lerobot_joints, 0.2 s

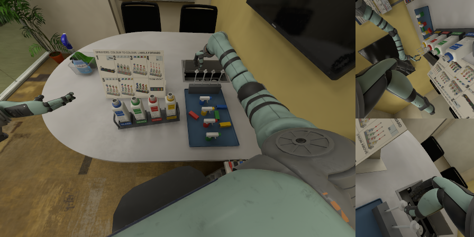R joints 52 45 -11 58 69 -81 22, 652 -420 221, 0 0 -100, 100 1 0, 21, tips 12 23 104, 20 56 105, 5 56 105. L joints 29 72 -19 111 133 -42 -114, 516 224 341, 87 -35 -34, 37 93 0, 81, tips 13 10 103, 18 -89 104, 3 -90 105. Torso joints 285. Base. Head -24 53. Camera 103 -30 650, 49 -24 -84, -40 -92 3
{"right_j1.pos": 51.9, "right_j2.pos": 45.3, "right_j3.pos": -10.8, "right_j4.pos": 58.3, "right_j5.pos": 69.1, "right_j6.pos": -80.6, "right_j7.pos": 22.3, "right_grip.pos": 26, "right_thumb_x.pos": 12.5, "right_thumb_y.pos": 22.8, "right_thumb_z.pos": 104.3, "right_index_x.pos": 19.8, "right_index_y.pos": 56.0, "right_index_z.pos": 105.1, "right_middle_x.pos": 5.4, "right_middle_y.pos": 56.1, "right_middle_z.pos": 105.2, "left_j1.pos": 29.0, "left_j2.pos": 71.6, "left_j3.pos": -19.4, "left_j4.pos": 110.8, "left_j5.pos": 132.9, "left_j6.pos": -41.6, "left_j7.pos": -113.8, "left_grip.pos": 100, "left_thumb_x.pos": 12.8, "left_thumb_y.pos": 10.4, "left_thumb_z.pos": 103.3, "left_index_x.pos": 17.8, "left_index_y.pos": -89.0, "left_index_z.pos": 104.3, "left_middle_x.pos": 3.4, "left_middle_y.pos": -89.5, "left_middle_z.pos": 105.2, "t1.pos": 284.9, "forward.pos": 0.0, "left.pos": 0.0, "turn_left.pos": 0.0, "pan.pos": -23.7, "tilt.pos": 52.6}

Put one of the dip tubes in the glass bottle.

{"right_j1.pos": 51.7, "right_j2.pos": 45.2, "right_j3.pos": -10.8, "right_j4.pos": 58.0, "right_j5.pos": 69.0, "right_j6.pos": -80.1, "right_j7.pos": 22.0, "right_grip.pos": 26, "right_thumb_x.pos": 12.2, "right_thumb_y.pos": 22.5, "right_thumb_z.pos": 104.3, "right_index_x.pos": 19.8, "right_index_y.pos": 56.1, "right_index_z.pos": 105.1, "right_middle_x.pos": 5.4, "right_middle_y.pos": 56.5, "right_middle_z.pos": 105.4, "left_j1.pos": 29.0, "left_j2.pos": 71.6, "left_j3.pos": -19.4, "left_j4.pos": 110.8, "left_j5.pos": 132.9, "left_j6.pos": -41.5, "left_j7.pos": -113.8, "left_grip.pos": 100, "left_thumb_x.pos": 12.7, "left_thumb_y.pos": 10.3, "left_thumb_z.pos": 103.3, "left_index_x.pos": 17.8, "left_index_y.pos": -89.0, "left_index_z.pos": 104.3, "left_middle_x.pos": 3.4, "left_middle_y.pos": -89.5, "left_middle_z.pos": 105.3, "t1.pos": 284.9, "forward.pos": 0.1, "left.pos": -0.1, "turn_left.pos": 0.0, "pan.pos": -23.7, "tilt.pos": 52.6}
